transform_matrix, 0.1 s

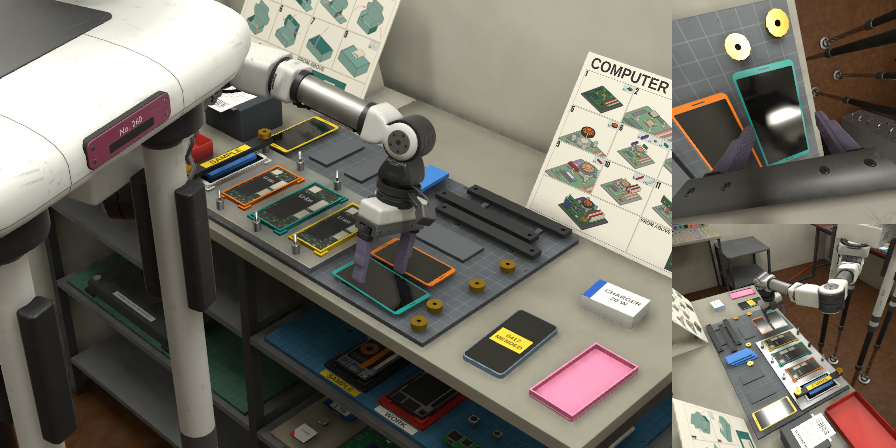R 528 -218 898, -25 8 -96, -91 32 26, 83. Base. Camera -774 -891 1929, 73 42 -54, 49 -87 -2
matrix: -0.331 -0.910 -0.251 0.528 -0.944 0.320 0.084 -0.218 0.004 0.264 -0.964 0.898; gripper: 0.083
base: 0.000 0.000 0.000

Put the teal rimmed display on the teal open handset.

matrix: -0.323 -0.913 -0.251 0.529 -0.947 0.312 0.082 -0.219 0.004 0.264 -0.965 0.895
